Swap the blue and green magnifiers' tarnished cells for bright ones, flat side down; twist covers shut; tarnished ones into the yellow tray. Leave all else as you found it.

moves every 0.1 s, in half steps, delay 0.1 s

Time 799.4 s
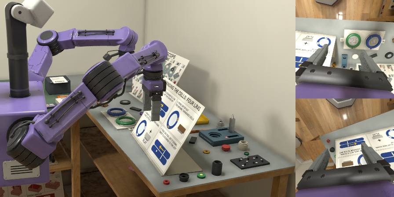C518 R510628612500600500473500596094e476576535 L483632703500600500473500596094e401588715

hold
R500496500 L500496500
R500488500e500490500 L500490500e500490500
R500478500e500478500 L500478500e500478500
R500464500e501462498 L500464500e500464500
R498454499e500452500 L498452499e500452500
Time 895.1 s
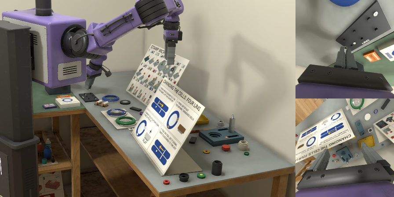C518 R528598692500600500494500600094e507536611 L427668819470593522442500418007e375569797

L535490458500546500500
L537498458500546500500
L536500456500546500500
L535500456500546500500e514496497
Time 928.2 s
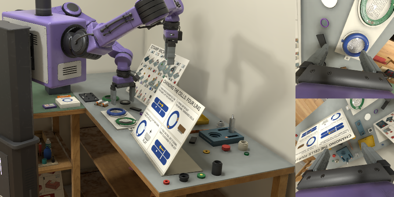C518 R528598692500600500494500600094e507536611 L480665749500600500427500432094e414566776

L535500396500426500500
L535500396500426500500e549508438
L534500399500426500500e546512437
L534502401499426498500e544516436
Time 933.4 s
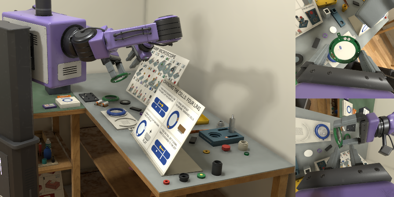C518 R486615744454571553454430554030e522556633 L474630750545574450454471416090e368572798

R499500498
hold
hold
R488516513
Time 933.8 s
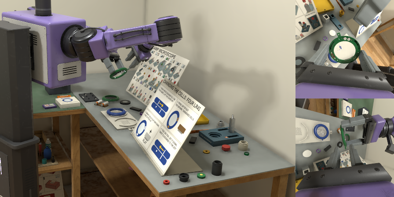C518 R486615743454571553454429553030e522556633 L473628751547571447452471418090e367573798

R476532527
R470544533
R472542532
R476536527
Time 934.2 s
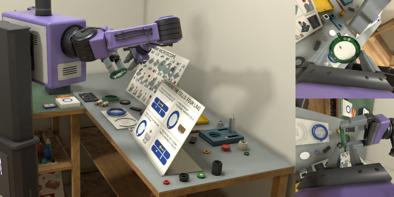C518 R483619747454571553454429553030e523557638 L473628751547571447452471417090e367573798

R481526518
R489514511
R495506504
hold
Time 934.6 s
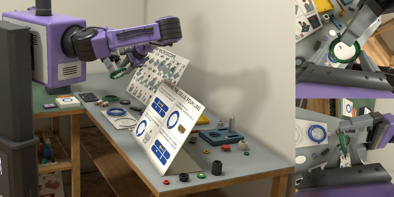C518 R479624751454571553454429553030e523558644 L473629751547571447452471417090e367573798

hold
hold
R499500498500498500470
hold
R500500500500500500500
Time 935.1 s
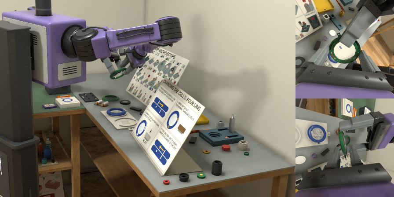C518 R479624751453571553454429553018e523558644 L473629751547571447452471418090e367573798

hold
hold
hold
L500500500498500501510
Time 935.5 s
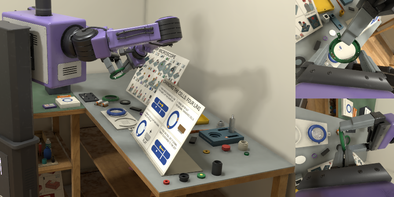C518 R479624751453571553453429553009e523558644 L473629751547571447452471418090e367573798

hold
hold
hold
hold
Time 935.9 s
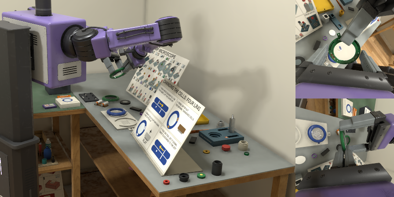C518 R479624751453571553454429553009e523558644 L473629751546571447452470418094e367573798

hold
L492488507
L481480518
L458482531
R506498498 L441494536
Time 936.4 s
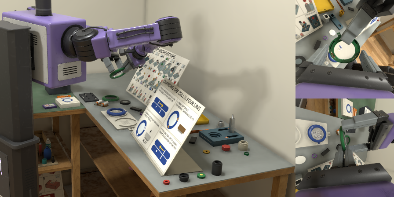C518 R479624751453571553454429553008e523558644 L472627752547571447452470418094e365572798

R543500490e502506482 L451502528
R587502481499500496500 L471502513
R625508473499502492500 L493502503
R640514469497506486500
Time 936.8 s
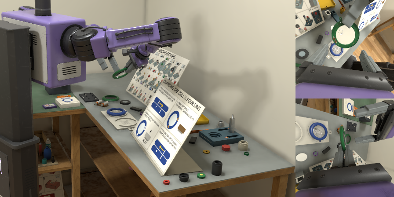C518 R488624749454571553453430553008e523560639 L463626757547570447452470418094e356572797

R642518468495510476500
R640522469494512468500
R638524470494514462500
R640526469494514462500
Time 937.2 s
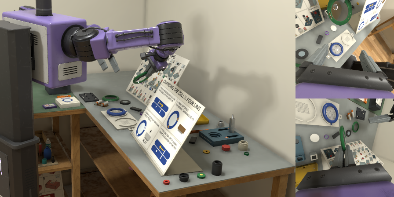C518 R509627744465577554448436557008e523560635 L464627757547571447452470418094e356572797

R644524467493514460500e496484489
R648526466493514460500e496484495
R646524467492516458500
R644524468495516459500
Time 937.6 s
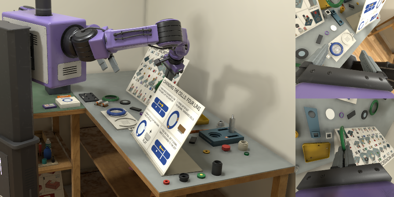C518 R537632738490585552439453564008e523558633 L464627757547571447452470418094e356572797

R638526468493516460500
R628534470494514464500
R596550477495510472500
R563562486497506482500
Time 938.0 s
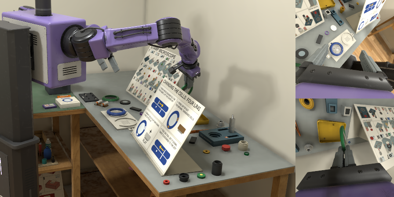C518 R560637733514586549436470571008e523559634 L464627757547571447452470418094e356572797

R529570493
R512572498500502494500
R502572499
R500566500
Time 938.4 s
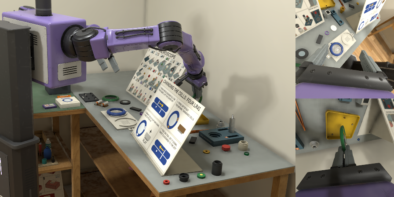C518 R565649732520586548436474572008e524563638 L464627757547571447452470418094e356572797

R498546501
R498524501
hold
hold
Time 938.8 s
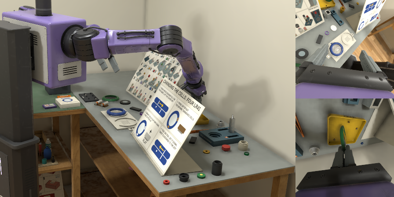C518 R565657732520585548436474572008e524566640 L464627757547571447452470418094e356572797

hold
R497500503491500493500
R495500504482500486500
R494500507475500480500
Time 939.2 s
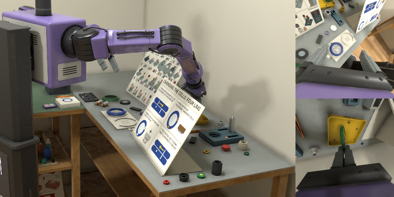C518 R565657732522586546435477573008e524564643 L464627757547571447452470418094e356572797

R494500507473500476500e488458567
R494500507473500476500
R496500506473500474500
R494500507473500476500
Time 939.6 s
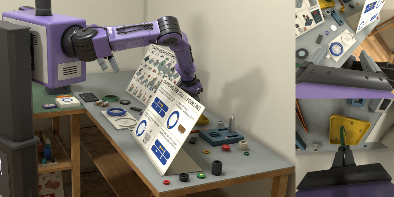C518 R564657733534588533434498575008e521558654 L464627757547571447452470418094e356572798

R494498507473500476500
R494498507473500476500
R494498507472500477500
R494498507471500475500
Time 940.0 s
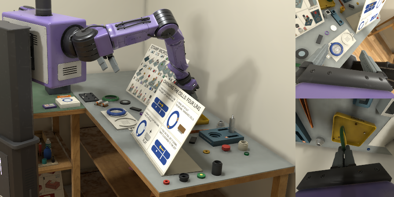C518 R563657734546587519435519573008e517554665 L464627757547571447452470418094e356572798

R494498507473502476500
R496498506483500483500
R497498503
hold
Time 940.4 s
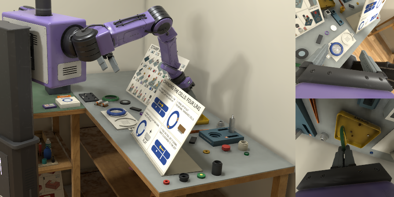C518 R562657735557582507438537570008e513554674 L464627757547571447452470418094e356572798

hold
hold
hold
hold
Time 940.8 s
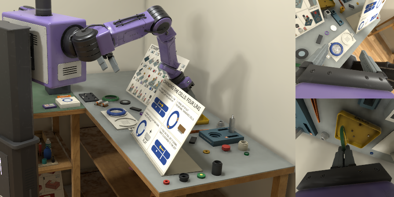C518 R562657735557582507438537569008e513554674 L464627757547571447452470418094e356572798

hold
R503474492520502518500
R508444486540502536500
R512420482556500549500
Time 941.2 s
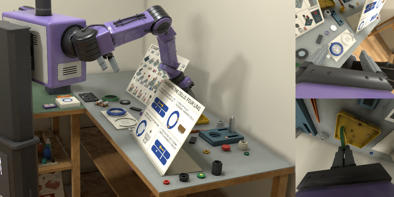C518 R562657735555583508438535570008e514553672 L464627757547571447452470418094e356572797

R509412484560498554500
R484414493557498557500
R453418506550496558500
R411434520536492553500
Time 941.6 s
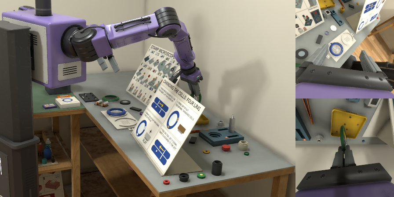C518 R562641732525589539435485574008e522554640 L464626757547571447452470418094e356572797

R380452528523488547500
R360466533512486542500
R354472533508484542500
R352472534508484542500
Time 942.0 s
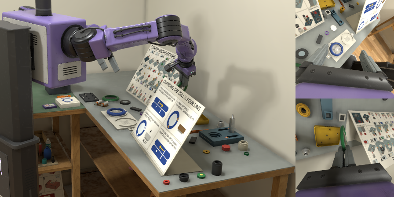C518 R546634736501586551438461567008e522556633 L464627757547571447452470418094e356572797

R354472533508484542500
R354472533507484540500
R356472532507484540500
R358474532506486536500
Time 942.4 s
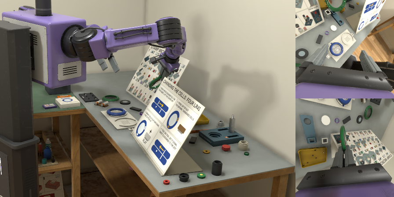C518 R518629743474580554444442559008e523558634 L464627757547571447452470418094e356572798

R363476530504488533500e503506529
R371480527503490525500e502502532
R378486524503494518500e500494532
R387492523502496512500e497488537
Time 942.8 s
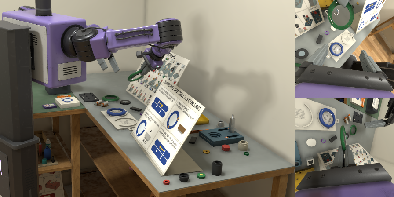C518 R495625748457573553451432555008e523559639 L464627757547571447452470418094e356572798

R400494520
R432498512
R464498506
hold
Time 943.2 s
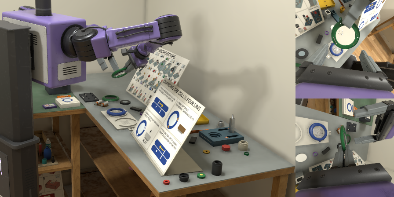C518 R480624751454571553453430554008e522556645 L464627757547571447452470418094e356572798

hold
hold
L507510491504502505500
R500500500 L513520484508504510500
